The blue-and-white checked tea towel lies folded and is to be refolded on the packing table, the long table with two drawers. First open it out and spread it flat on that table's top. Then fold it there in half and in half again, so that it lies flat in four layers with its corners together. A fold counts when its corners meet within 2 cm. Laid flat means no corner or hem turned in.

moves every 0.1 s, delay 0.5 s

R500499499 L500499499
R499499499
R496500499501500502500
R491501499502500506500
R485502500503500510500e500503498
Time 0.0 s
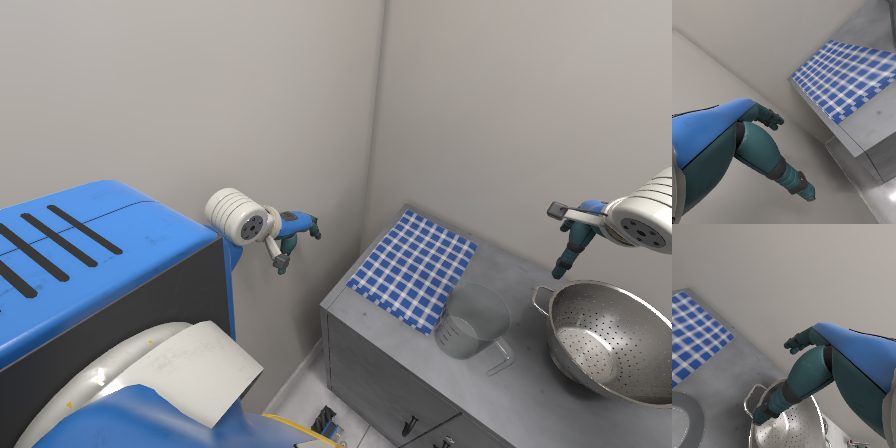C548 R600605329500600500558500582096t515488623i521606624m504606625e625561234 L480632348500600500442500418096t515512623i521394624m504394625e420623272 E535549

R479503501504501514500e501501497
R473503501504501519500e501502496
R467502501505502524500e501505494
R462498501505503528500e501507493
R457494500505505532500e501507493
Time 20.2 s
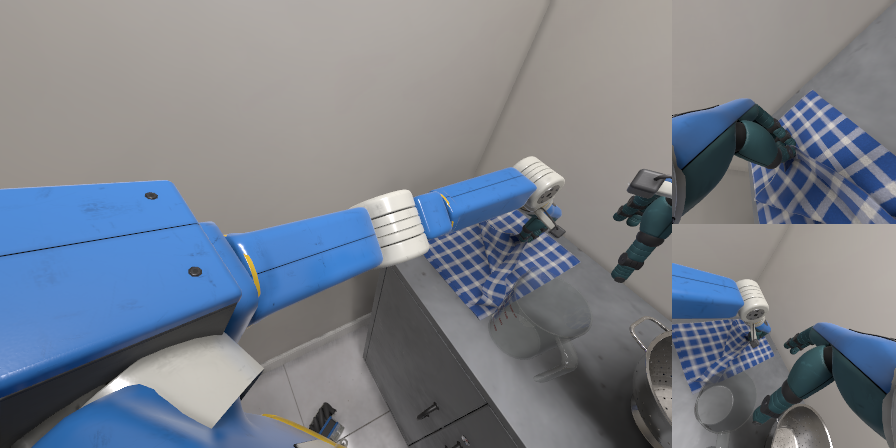C548 R597579312500600500558500582096t515488623i521606624m504606625e623570231 L613638362498600499410497456000t514460623i521447626m505446623e517579318 E535549

hold
L497498499
L496497499
hold
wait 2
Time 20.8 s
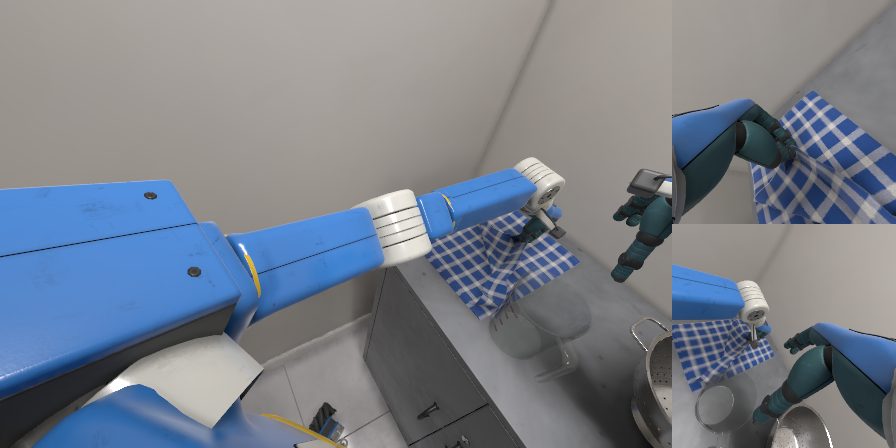C548 R597579312500600500558500582096t515488623i521606624m504606625e623570231 L613638362498600499410498456000t514460623i521447626m505446623e517579318 E535549

Lt502486495i499512495m500501500
Lt502498498i500500498m499493501
Lt501514501i500487500m499486502
Lt501522501i500482500m500481501
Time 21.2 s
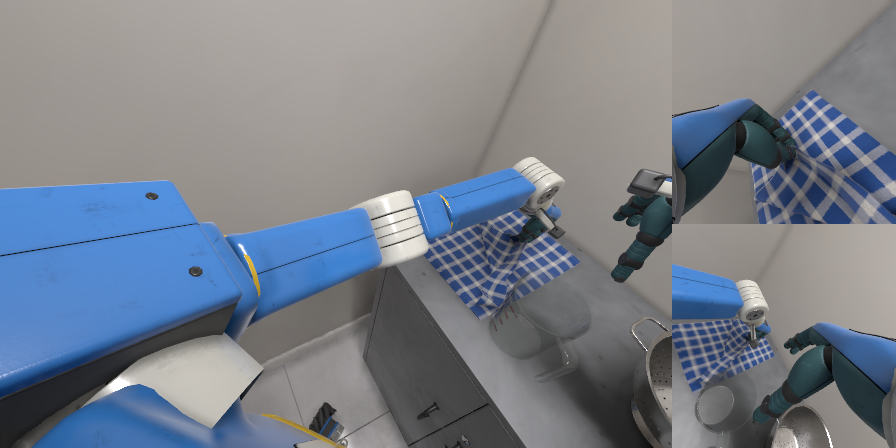C548 R597579312500600500558500582096t515488623i521606624m504606625e623570231 L613638362498600499410498456000t514460623i521447626m505446623e517579318 E535549

Lt500523502i500478500m500485501
Lt500513501i500487500m500491500
Lt500505500
hold
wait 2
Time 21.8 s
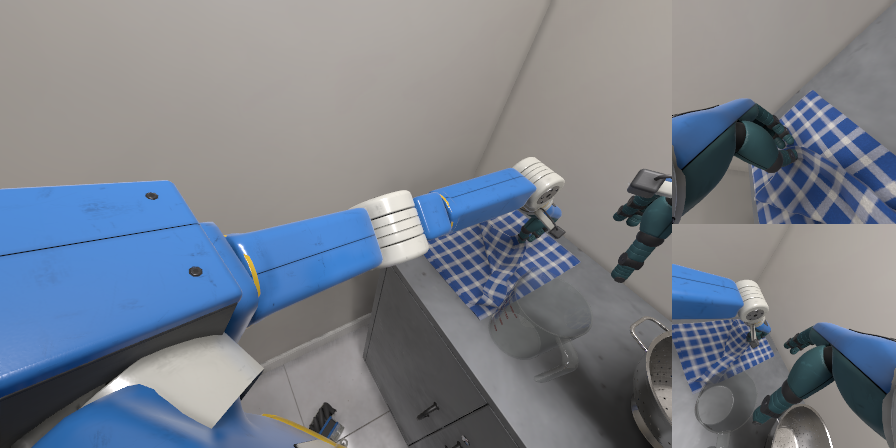C548 R597579312500600500558500582096t515488623i521606624m504606625e623570231 L613638362498600499410498456019t515469624i521438625m504434625e517579318 E535549

hold
hold
R497498500500499500500t500509501i500491501m500491500 L498493500
R495498501t500512501i500488501m500488500e502494500 L498485502
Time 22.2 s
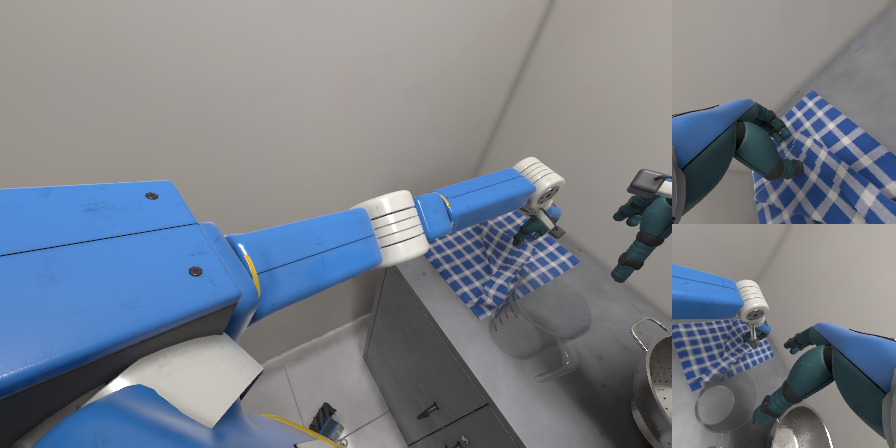C548 R597579312500600500558500582096t515488623i521606624m504606625e623570231 L613638362498600499410498456042t515482624i521425625m504425625e517579318 E535549

R493497502500497500500t500513501i500486501m500488500e503490500 L499473504
R491497503500496500500t500512500i500489500m500488500e503490500 L499465506
R489498505500494500500t500512500i500489500m500488500 L499455508
R487499507500494500500t500512500i500490500m500488500 L496451512
R486501509500493500500t500512500i500489500m500488500 L490452515
R486504512500492500500t500511500i500489500m500488500 L483455518
R486507514500491500500t500502500i500498500m500499500 L476459522
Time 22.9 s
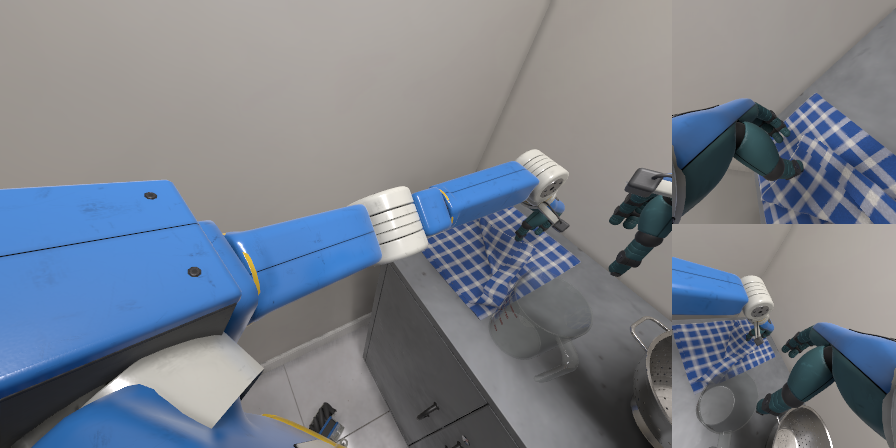C548 R596578313500600500556500583080t515499624i521594626m504595625e624568231 L613633363498600499410498456042t515482624i521425625m504425625e516578319 E535549

R486509516500491500500t501512498i500492498m500496499 L471462525
R486510517500491500500t500503500i500497500m500497500 L467464527
R486511518501491500500t500499500i500499500m500498500 L466464526
R485512519501490500500t500508498i500493499m500496499 L465465525
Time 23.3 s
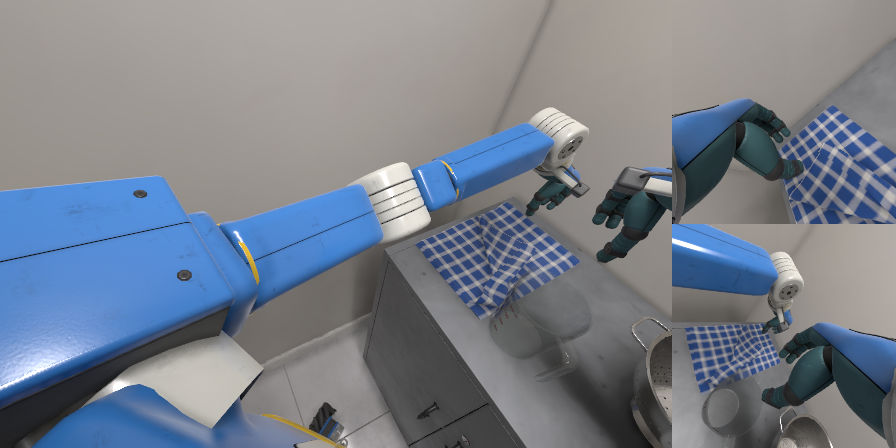C548 R591578316500600500549500587053t515513625i521580626m504581625e623567234 L612615368498600499410498456042t515482624i521425625m504425625e516571324 E535549

R485513520500490499500t500499500i500499500m500499500 L464466522
R483515524500490499500t500508499i500495499m500497499 L462466517
R480517529501489500500t499496501i500504501m500500501 L460467511
R478520533501488500500e481513523 L457468504e471499516
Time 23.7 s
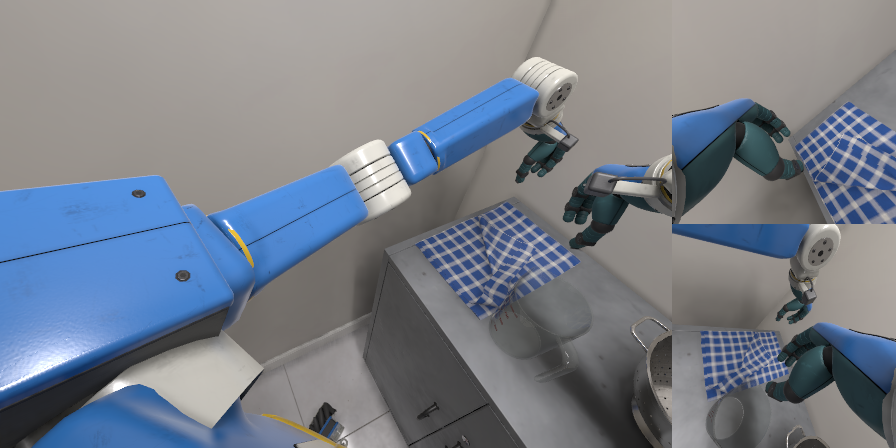C548 R587582322500600499537501593035t516523624i521572625m504575625e621569237 L602599377498600499410498456042t515482624i521425625m504425625e509568331 E535549

R477522536500488500500 L455470499
R476525536500488500500 L457472497
R477527534501488500500t500499500 L462475497
R481533530501489500500 L471479497
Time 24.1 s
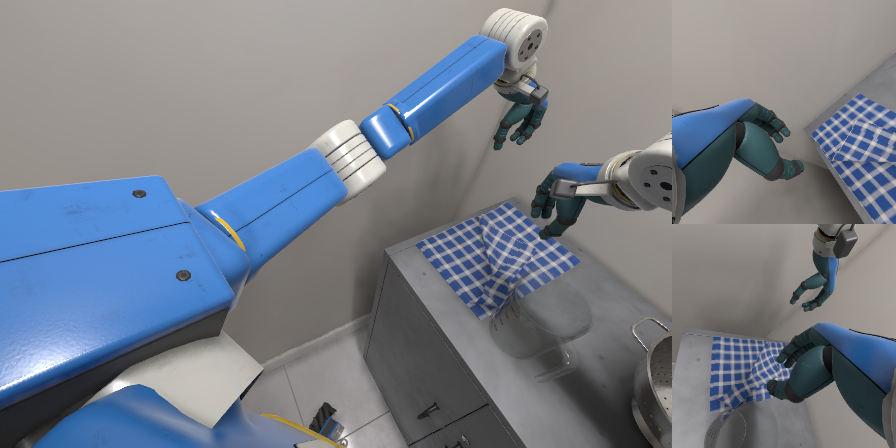C548 R581588331500600500524500597031t515525624i521569625m504572625e618572243 L588586387498600499410498456042t515482624i521425625m504425625e500565338 E535549

R485537525501490500500 L480486497
R488544521501490500500 L489491497
R491545517501491500500
R493543513501492501500 L500498498
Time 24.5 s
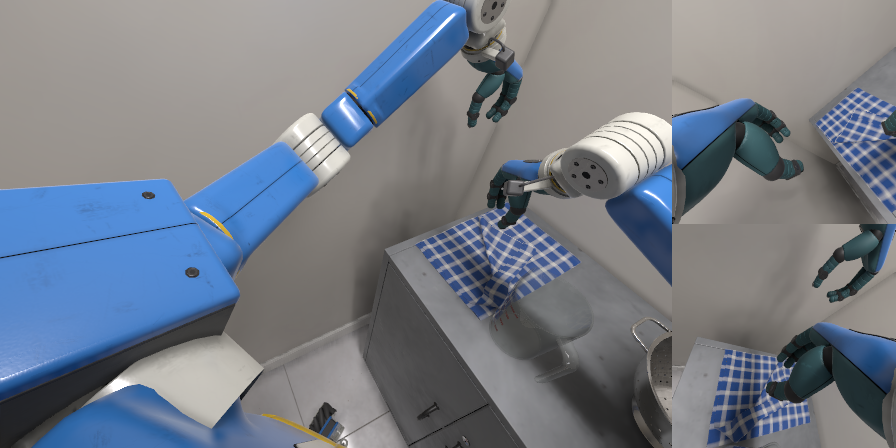C549 R572598345500600499507501600035t515522624i521572626m504572626e610576252 L571574387499600499410498456042t515482624i521425625m504425625e488567344 E535549

R494537510501494501500
R496526507500496500500
R496517504500497500500
R498506501
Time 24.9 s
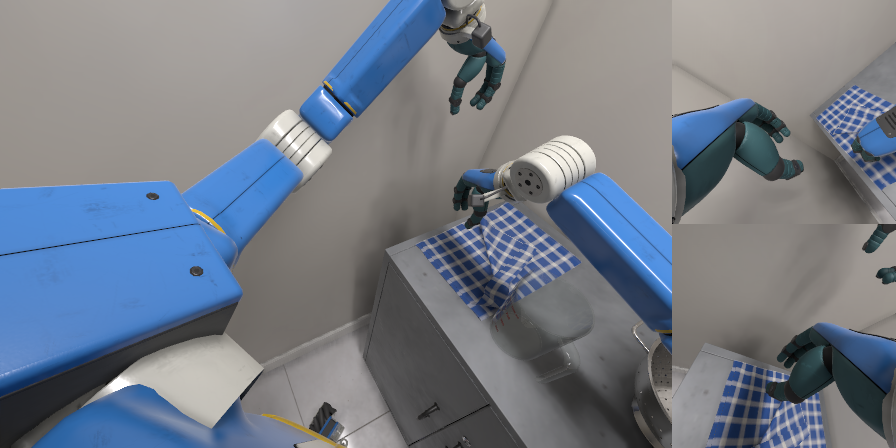C549 R566613357501600500492500600035t515522624i521572626m504572626e603581258 L562568387499600499410498456042t515482624i521425625m504425625e482566345 E535549

hold
hold
hold
hold
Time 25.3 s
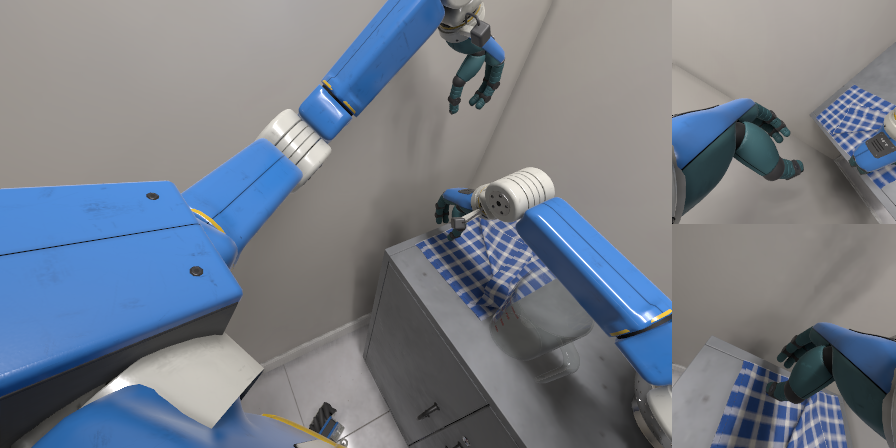C549 R563629362500600499483500598035t515522624i521572626m504572626e597586260 L562568387498600499410498456042t515482624i521425625m504425625e482566345 E535549

L501498498
R501498499 L502499497
hold
L501499498
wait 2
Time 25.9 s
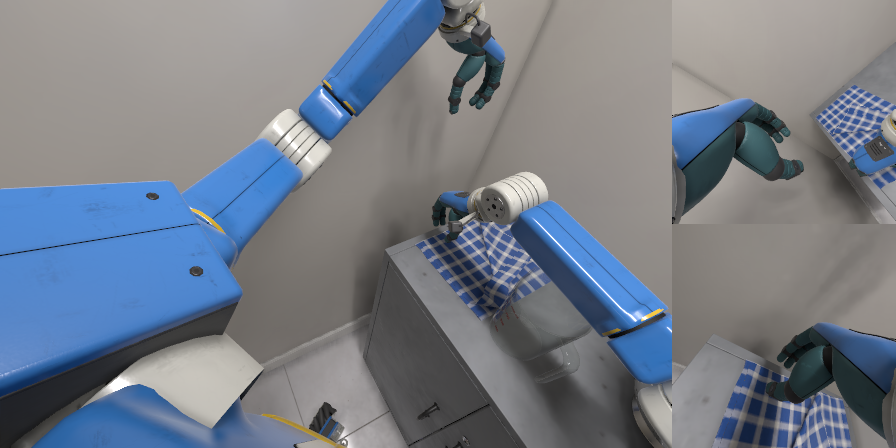C549 R562631362500600500481500598035t515522624i521572626m504572626e596587260 L562568387498600499410498456042t515482624i521425625m504425625e482566345 E535549

R500500498
R499505498
R499511499
R498519499499500499500
R498525499
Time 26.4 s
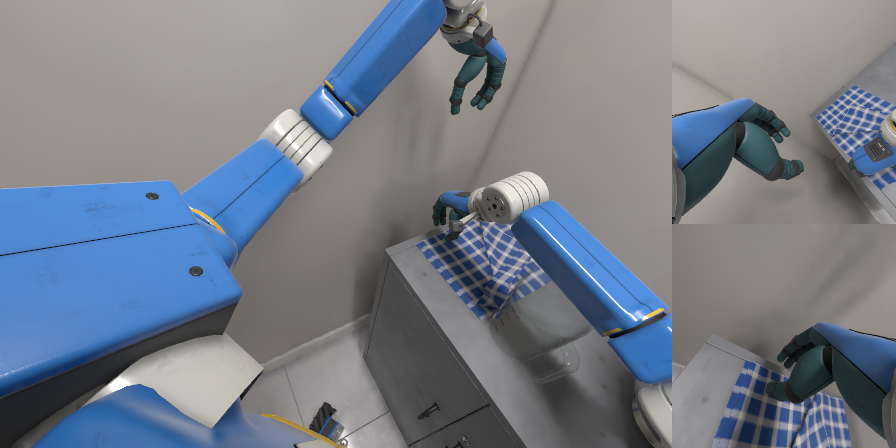C549 R563631362500600500481500598035t515522624i521572626m504572626e596587260 L562568387498600499410498456042t515482624i521425625m504425625e482566345 E535549

R498525499
R498521499499500500500
R500515499
R500512499
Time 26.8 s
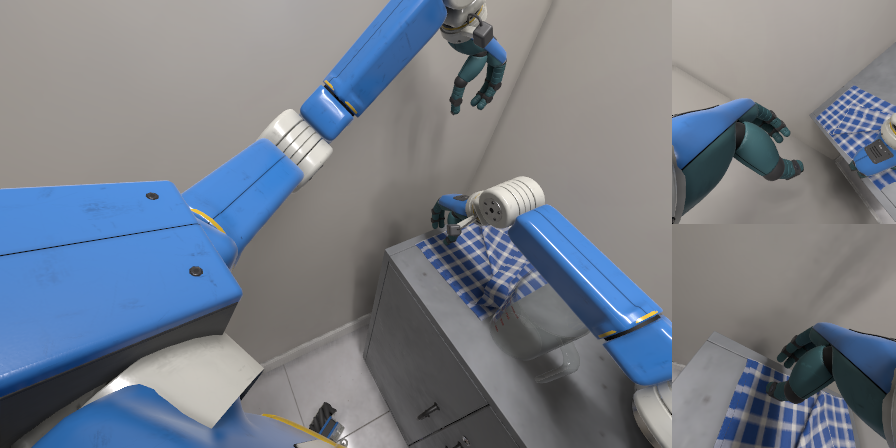C549 R562634363500600500481500598035t515522624i521572626m504572626e595588260 L562568387498600499410498456042t515482624i521425625m504425625e483566345 E535549

R500508498
R500505498
hold
Rm500501500
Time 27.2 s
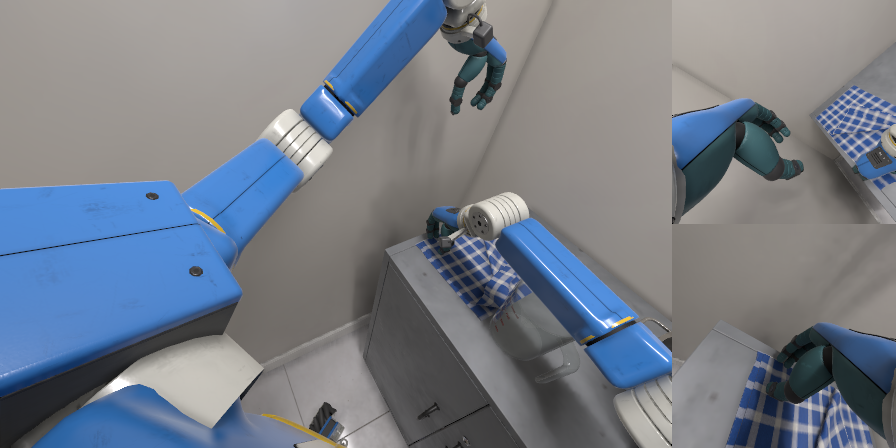C549 R562644363501600498481503598035t515522624i521572626m504572626e592591260 L562568386498600499410498456042t515482624i521425625m504425625e483566345 E535549

hold
hold
R500502498t500504500i500495500m500496500
hold
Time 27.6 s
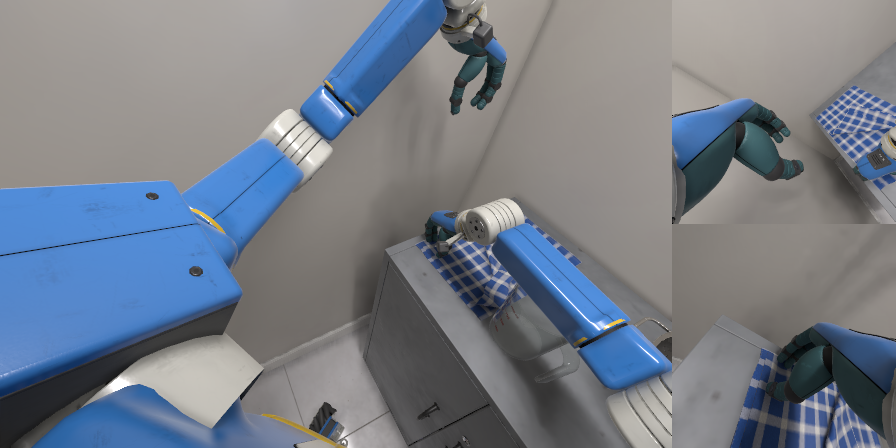C549 R562647363501600498481502598035t515522624i521572625m504572625e591592261 L562568387498600499410498456042t515482624i521425625m504425625e483566346 E535549

Rt500504500i500495500m500496500
Rt500504500i500495500m500496500
Ri500495500m500496500
Rt500504500i500495500m500496500
Rt500504500i500495500m500496500
Rt500504500i500495500m500496500
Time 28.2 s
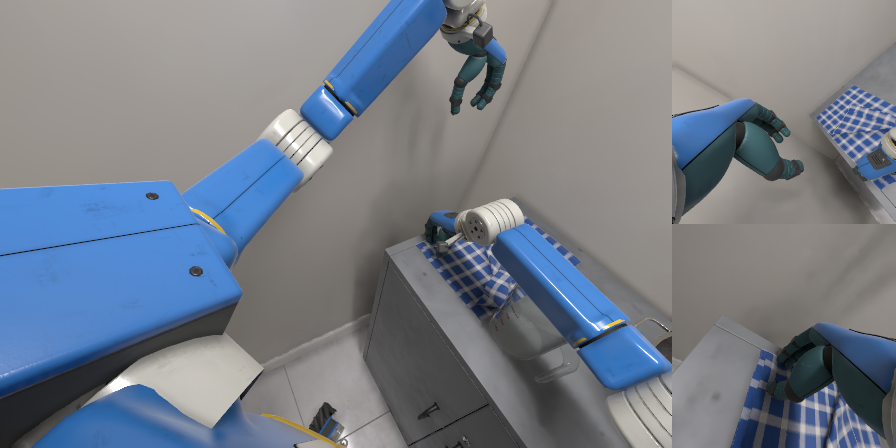C549 R562647363500600499481501598030t515524624i521569625m504569625e591592261 L563568387498600499410498456042t515482624i521425625m504425625e483566346 E535549

Rt500504500i500494500m500496500
Rt500504500i500494500m500496500
Rt500504500i500494499m500496500
Rt500505500i500493499m500496500
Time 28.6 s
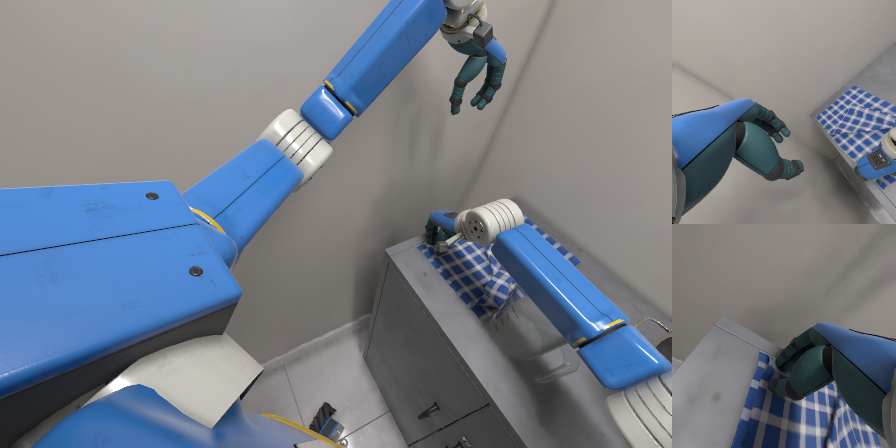C549 R562647363500600498481502598022t515527624i521564625m504565625e591592261 L563568387498600499410498456042t515482624i521425625m504425625e483566346 E535549

Rt500505500i500494500m500496501
Rt501505500m500496501
Rt501505500i500494499m500495500
Rt501506500i500493498m500494500
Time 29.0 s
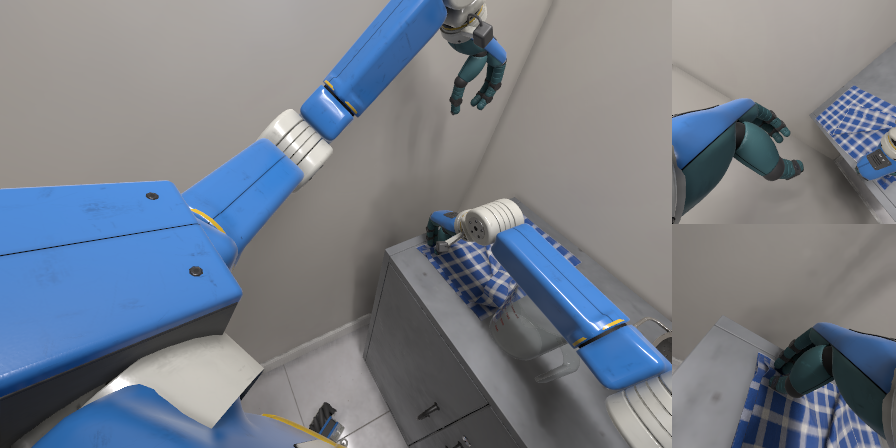C549 R562647363500600498481502598013t515531624i521559626m504560625e591592261 L563568387498600499410498456042t515482624i521425625m504425625e483566346 E535549

Rt501507500i500497499m500494500
Rt501503499m500494499
Rt501509497i499494498m500497498
R501503498500500500500t502516495i499488496m500495497
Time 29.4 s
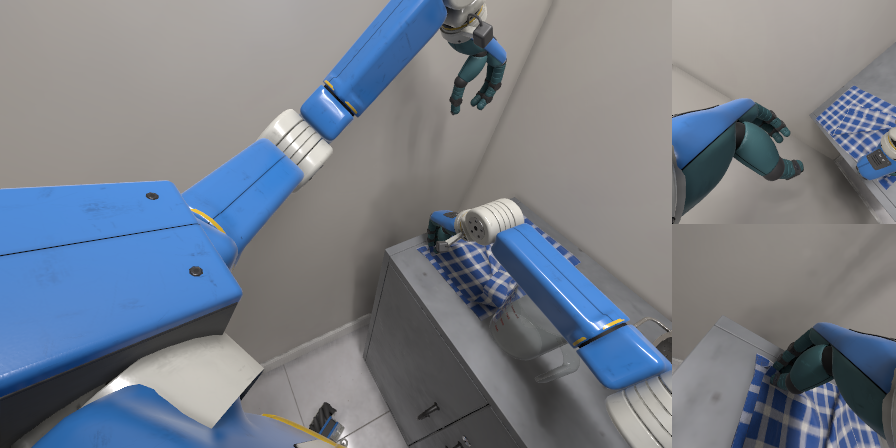C549 R562647363500600498481502598004t514535625i521553626m504555626e591592261 L563568387498600499410498456042t515482624i521425625m504425625e483566346 E535549

Rt502523492i498484494m501494496
Rt503525491m501493496
Ri499485494
hold
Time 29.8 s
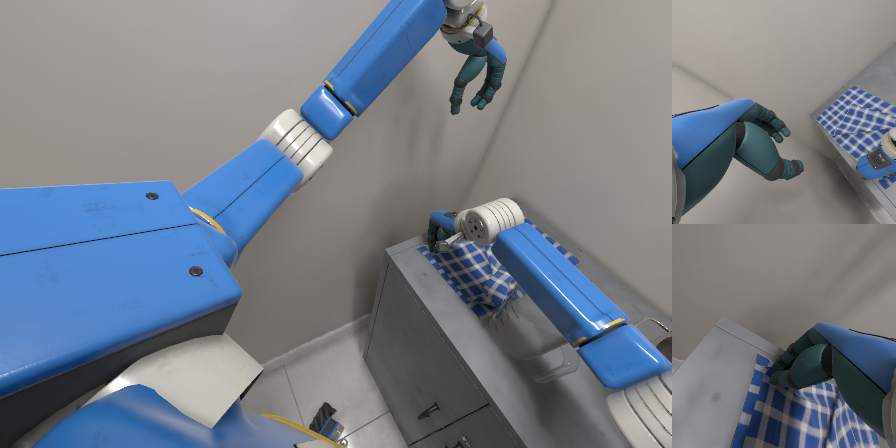C548 R562647363501600498481502598001t515536626i521553626m504551627e591592261 L563568387498600499410498456042t515482624i521425625m504425625e483566346 E535549

hold
hold
R504499498
R507495497
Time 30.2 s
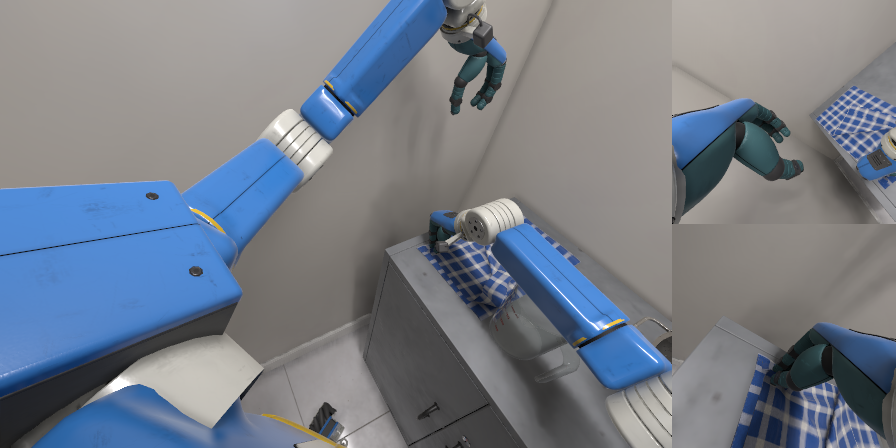C548 R561647363500600499481502598000t513536626i518551626m504550625e591592261 L563568387498600499410498456042t515482624i521425625m504425625e483566346 E535549

R512487497
R514479497e513489499
R515474497
R515475496
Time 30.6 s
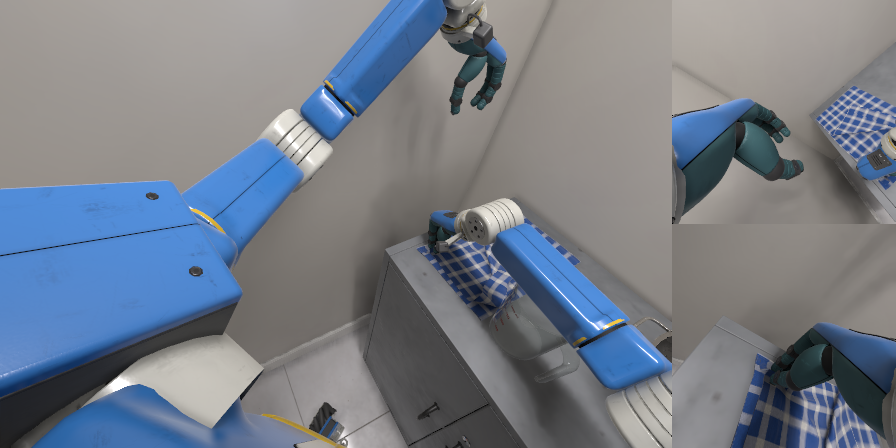C548 R562647363500600498481502598000t515536626i522550626m504551626e591592261 L563568387498600499410498456042t515482624i521425625m504425625e483566346 E535549

R512479497
R507487497
R504493498
hold
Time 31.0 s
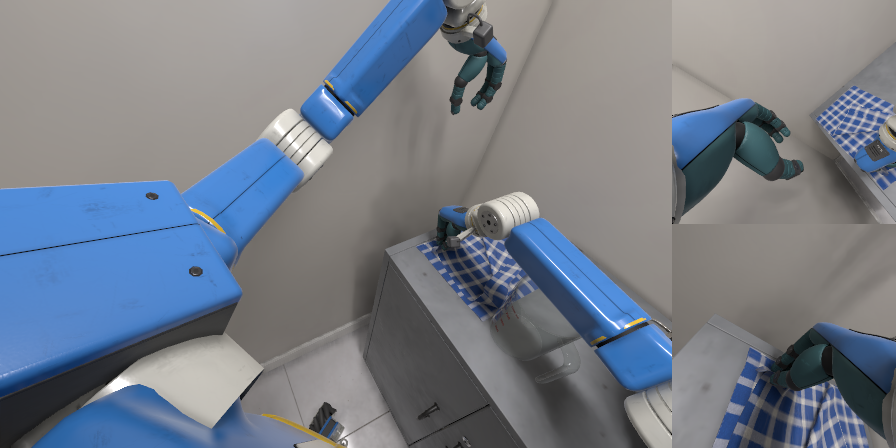C549 R566642362501600498481502598000t515536626i522550625m504551626e594590259 L563568387498600499410498456042t515482624i521425625m504425625e483566345 E535549

hold
hold
hold
hold
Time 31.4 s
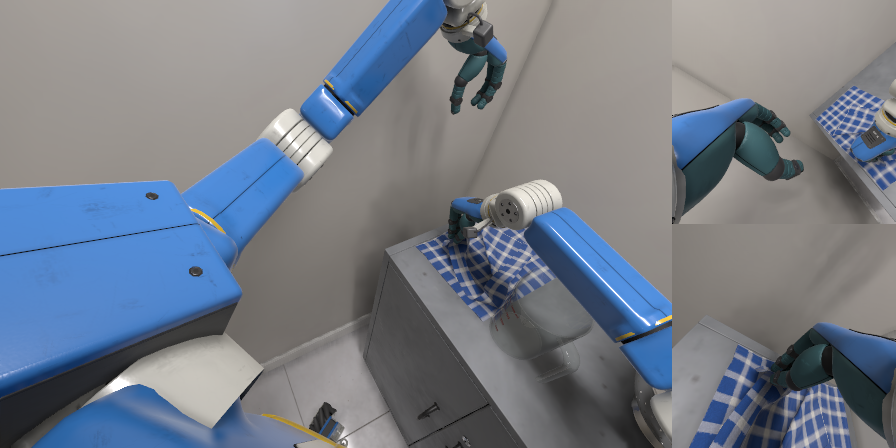C549 R570635361501600498481502598000t515536626i522550625m504551626e598587259 L562567387498600499410498456042t515482624i521425625m504425625e483566345 E535549

R499499499
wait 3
R504494498501499500500 L499498498
R509488497501498499500 L497498498
R516480496503496498500 L494498499
R522473495504495497500 L492498499
R529465495505493497500 L490498500
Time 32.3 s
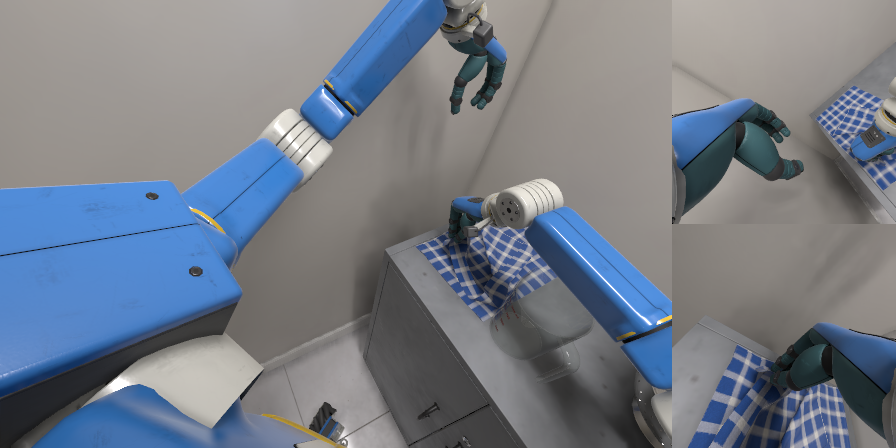C549 R570635361501600498481502598000t515536626i522550625m504551626e598586259 L562568387498600499410498456042t515482624i521425625m504425625e483566345 E535549

R533460494505492496500 L489499500
R535458494506492496500 L488499499
R535458494506492495500 L487501498
R534457495506492495500 L486504496
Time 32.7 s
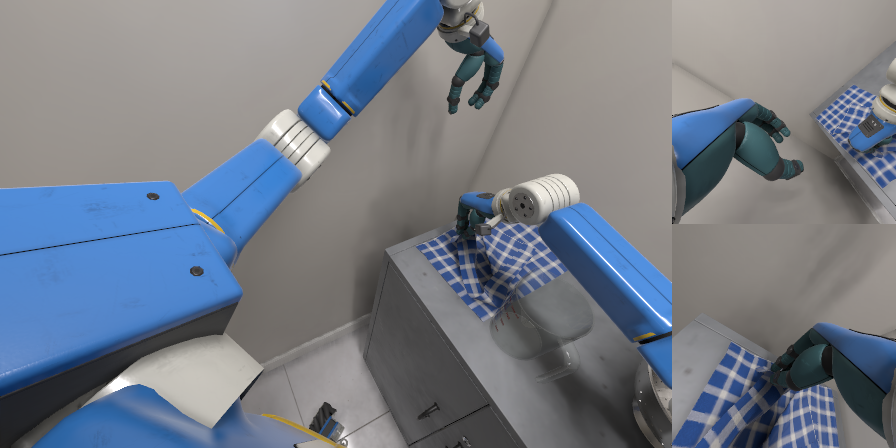C549 R575630361503600501478500597000t515536626i522550625m504551626e601585257 L561567387498600499410498456042t515482624i521425625m504425625e482566345 E535549

R534457496507492494500 L485510493
R534458498507493494500 L484515488
R534458499507493493500 L484521484
R531459499507493492500 L485526481
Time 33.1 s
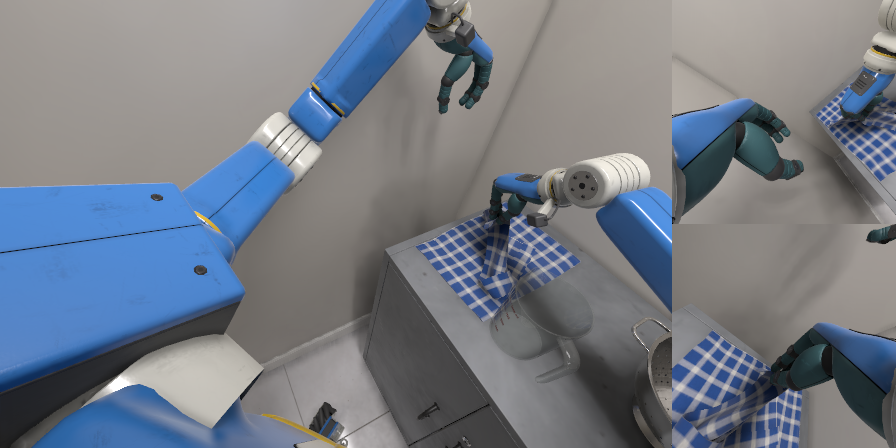C549 R588614360507599509467494594000t515536626i522550626m504551626e608579253 L556568387498600499410498456042t515482624i521425625m504425625e478568346 E535549

R528463499507494493500 L488530481
R522471499505496494500 L494534481
R516480499504497496500 L500538482
R508489499 L507543482
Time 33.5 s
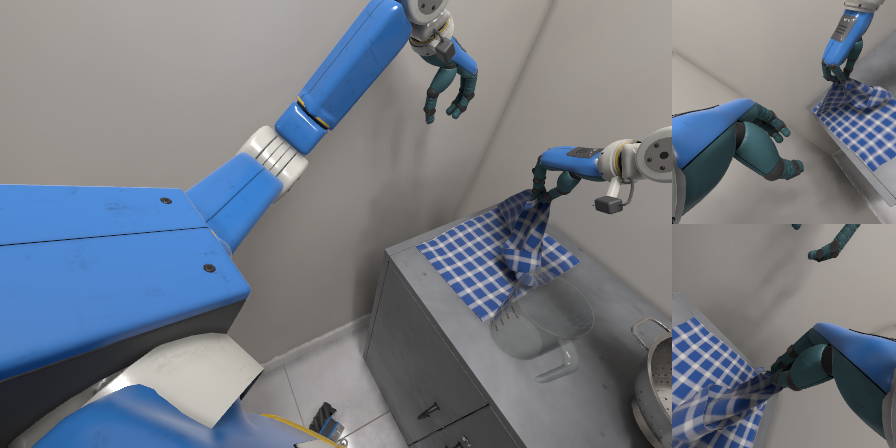C549 R602597359514597520456488589000t515536626i522550626m504551626e614571249 L550573384498600499410498456042t515482624i521425625m504425625e472573346 E535549

R504495499 L512547483
L514549483
L514549483
L514549483
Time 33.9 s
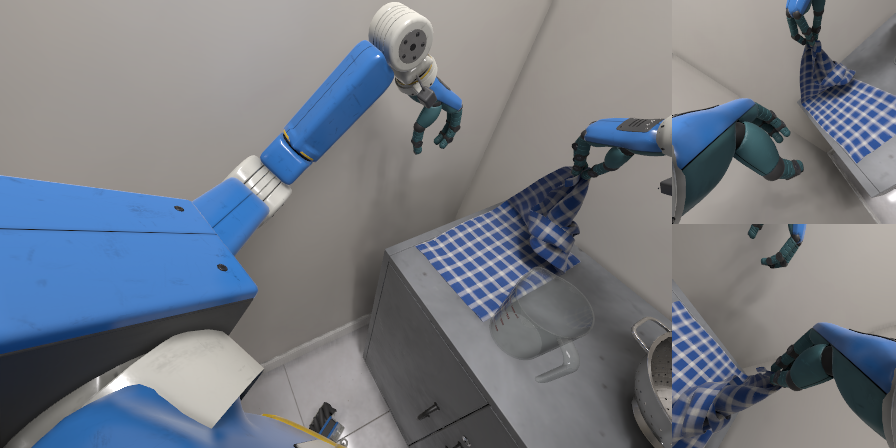C549 R613584360521593529448486584000t515536626i522550626m504551626e617565248 L547586377498600499410498456042t515482624i521425625m504425625e465584342 E535549

L514548483
L512543485
L510536487
L508526490
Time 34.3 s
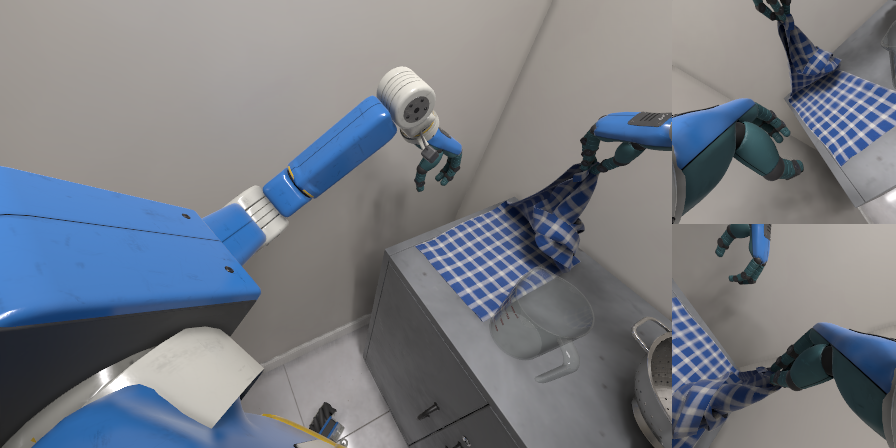C549 R615582360521593530447485584000t515536626i522550626m504551626e617564248 L551606371498600499410498456042t515482624i521425625m504425625e463595336 E535549

L505516493
L502507497
hold
hold
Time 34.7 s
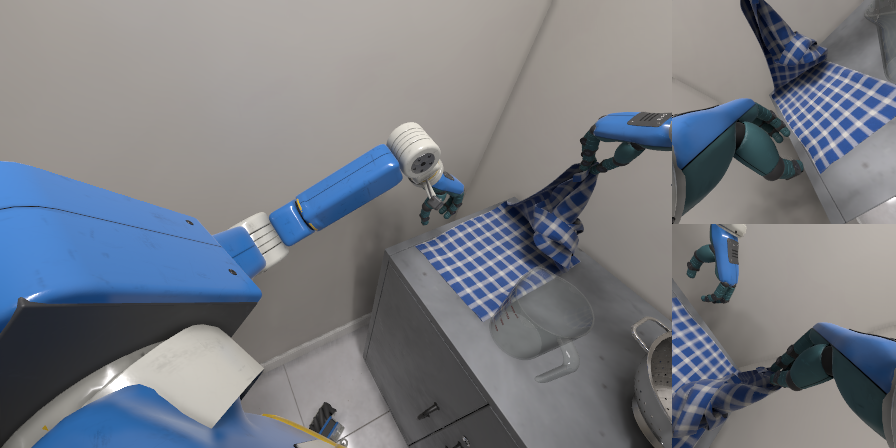C549 R615582360521593530447485584000t515536626i522550626m504551626e617564248 L557625365498600499410498456042t515482624i521425625m504425625e463604329 E535549

hold
hold
hold
L499498500
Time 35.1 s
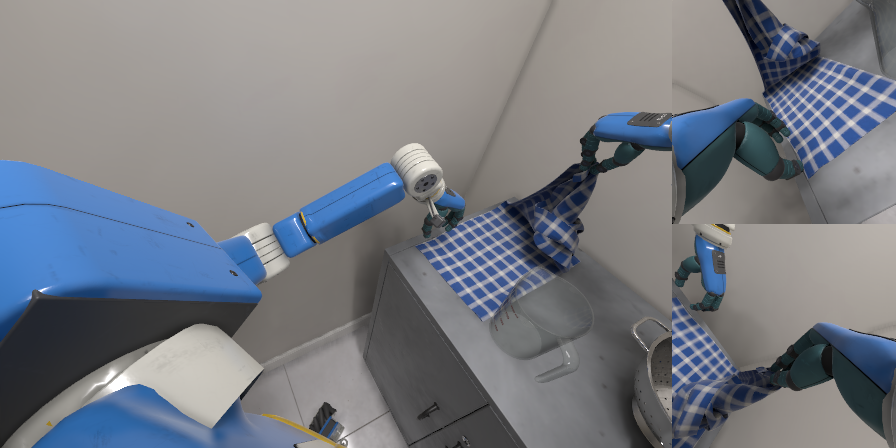C549 R615582360521593530447485584000t515536626i522550626m504551626e617564248 L559631363498600499410498456042t515482624i521425625m504425625e463607326 E535549

hold
hold
L499498499
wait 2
L500505499
L502512498
L504521498
L505526498
L505526498
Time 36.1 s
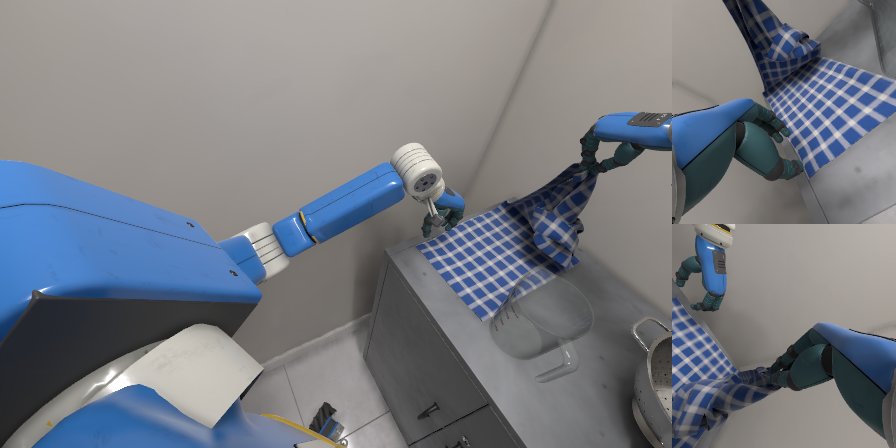C549 R615582360521593530447485584000t515536626i522550626m504551626e617564248 L559631363498600499410498456042t515482624i521425625m504425625e463607326 E535549

L504522498
L502516499
L500511499
L499508499
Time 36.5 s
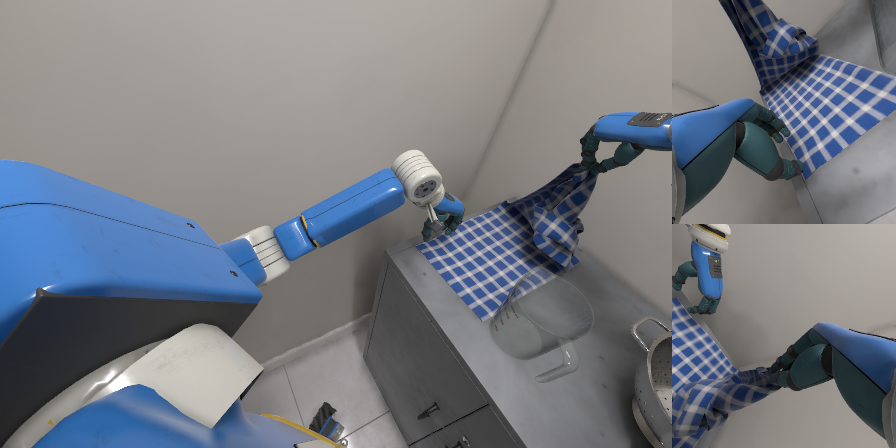C549 R615582360521593530447485584000t515536626i522550626m504551626e617564248 L560636363498600499410498456042t515482624i521425625m504425625e464608325 E535549

L499505499
hold
L499503499m500499501
Lt500499500
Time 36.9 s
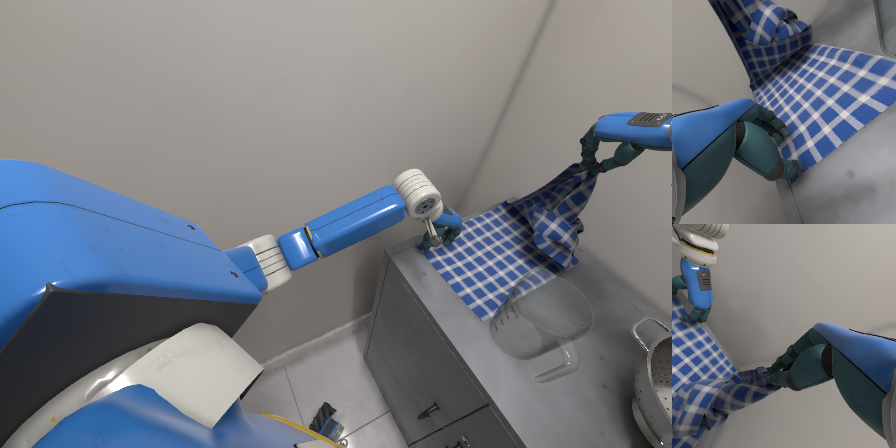C549 R615582360521593530447485584000t515536626i522550626m504551626e617564248 L561646362498600499410498456042t515482624i521425625m504425625e465611322 E535549

hold
Lm500498501
Lt500495500i500505500m500504500
hold
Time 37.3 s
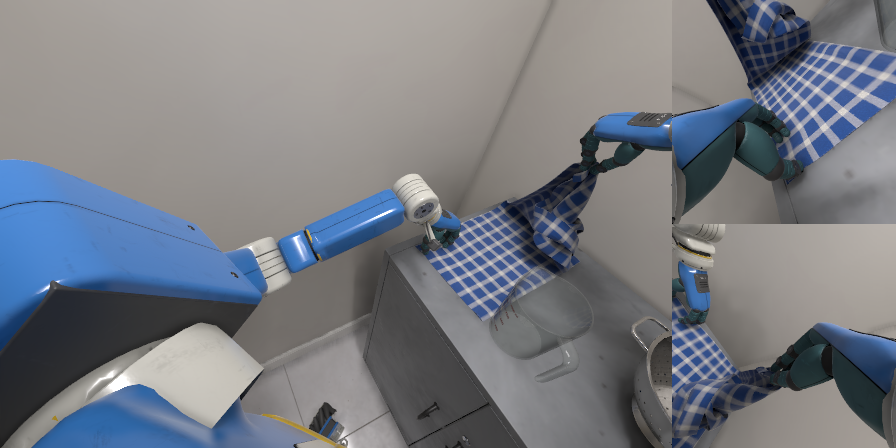C548 R615582360522593530447485584000t515536626i522550626m504551626e618564248 L562648363499600499410499456042t515482624i521425625m504425625e465611322 E535549

Lt500495500m500504500
L498503499t500496500i500505500m500504500
Lt500496500i500505500m500504500
Lt500496500
Lt500495500i500505500m500504501
Lt500495500i500505500m500504501
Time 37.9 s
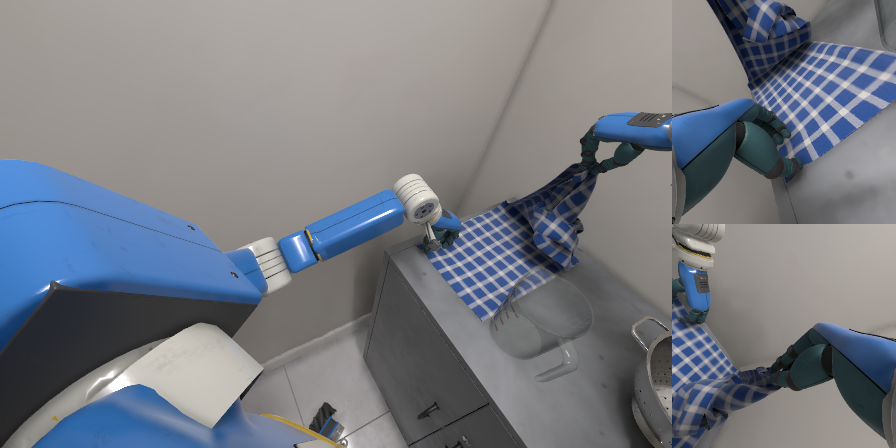C548 R615582360521593530447485584000t515536626i522550626m504551626e617564248 L562648363499600499410499456035t515478624i521429625m504429625e465611322 E535549

Lt500495500i500505500m500504500
R499499500 Lt500495500i500506500m500505500
Lt500495500i500506500m500505500
Lt500494500i500506500m500505500
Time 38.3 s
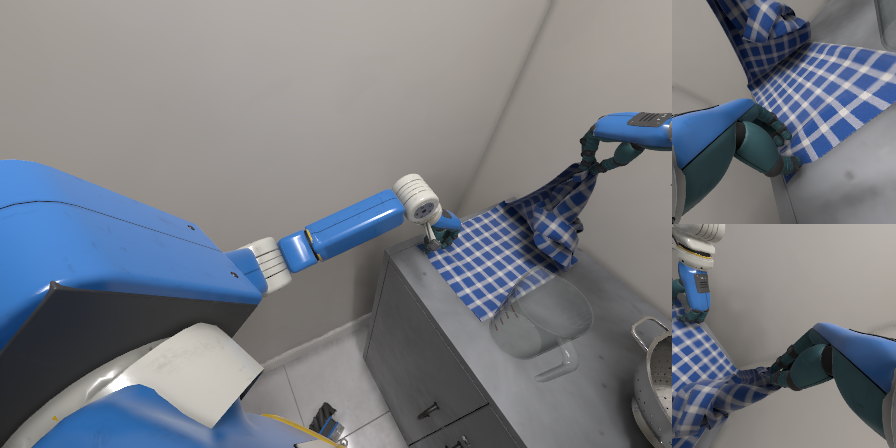C548 R615582360521593530447485584000t515536626i522550626m504551626e617564248 L562648363499600499410499456028t515476625i521432625m504433625e465611322 E535549

Lt500494500i500506500m500505500
Lt500493499i500507499m500505500
Lt500493499i500507499m500505500
Lt500493499i500507499m500505500
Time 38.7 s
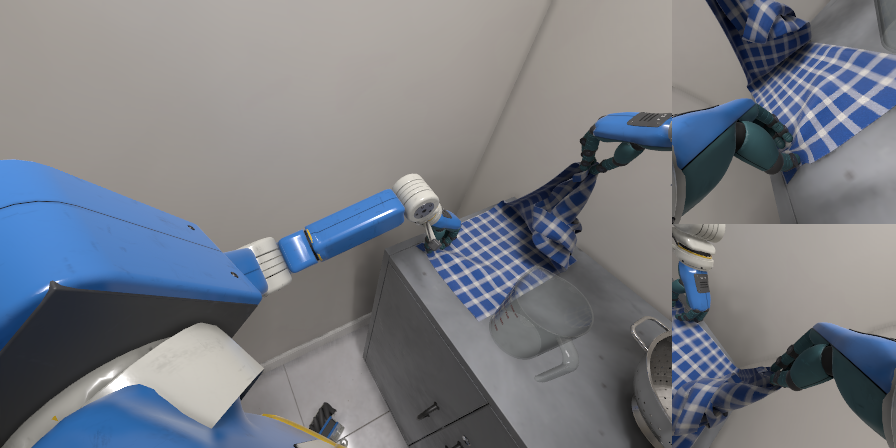C548 R615582360521593530447485584000t515536626i522550626m504551626e617564248 L562647363499600499410499456018t515471625i521438626m504438625e465611322 E535549

Lt500493500m500505500
Lt500495500i500505500m500500499
Lt500498499i500505499m500499500
Lt500491497m500503499
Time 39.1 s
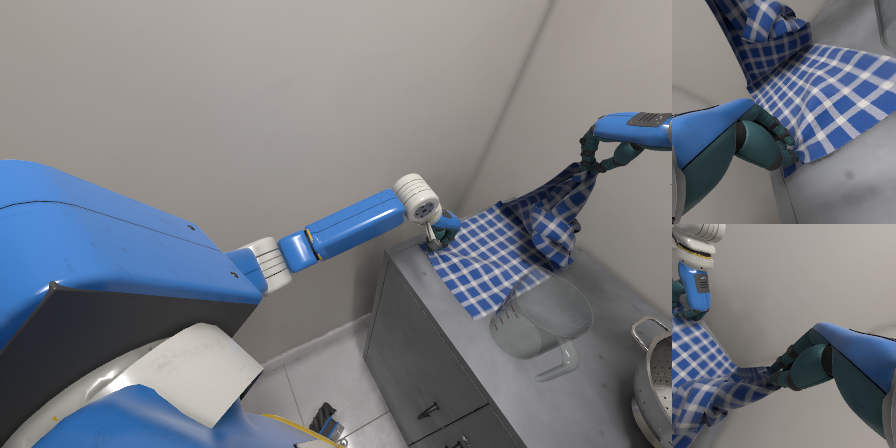C548 R615582360521593530447485584000t515536626i522550626m504551626e617564249 L562647363499600499410499456007t515466625i521444626m504443625e465611322 E535549

Lt501484495i499508497m500506499
Lt502478492i498512494m501508497
Lt502478492i498512494
Lm501507497
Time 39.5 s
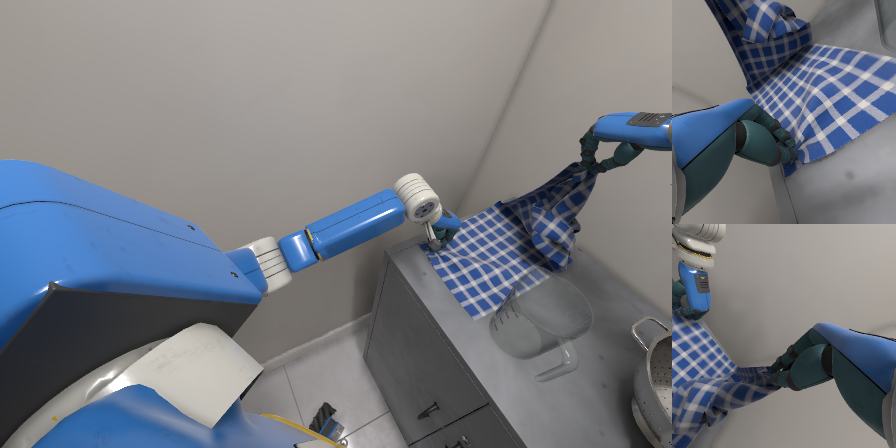C548 R615582360521593530447485584000t515536626i522550626m504551626e617564249 L562647363499600499410499456002t515464626i521449626m504445625e465611322 E535549

hold
hold
hold
hold
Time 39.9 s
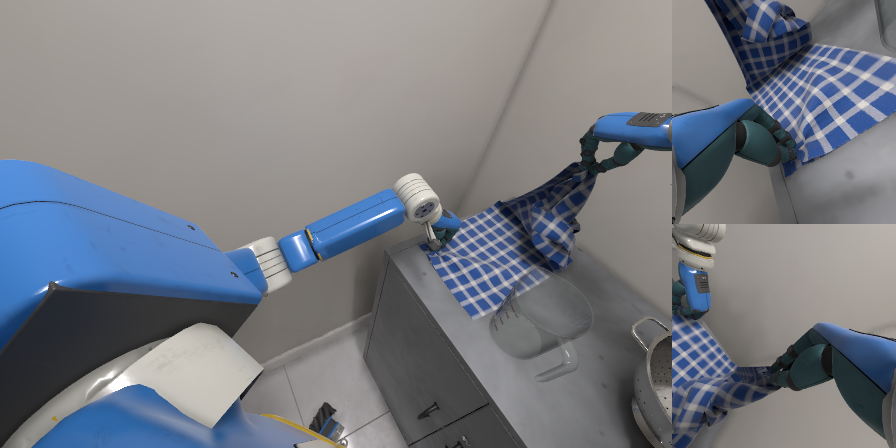C548 R615582360521593530447485584000t515536626i522550626m504551626e617564248 L562647363499600499410498456000t515462625i521449626m504447625e465611322 E535549

L498499499
L498494499
L498485499
L499476498
L498468497
L498464497
L498465498
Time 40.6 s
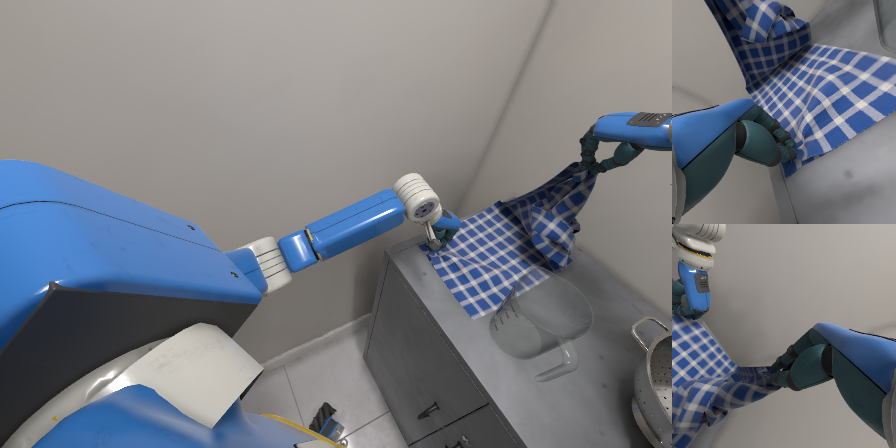C548 R615582360521593530447485584000t515536626i522550626m504551626e617564248 L562647362498600499410498456000t515461625i521448626m505448625e465611322 E535549

L499470498
L499478498
L499485498
L499492499
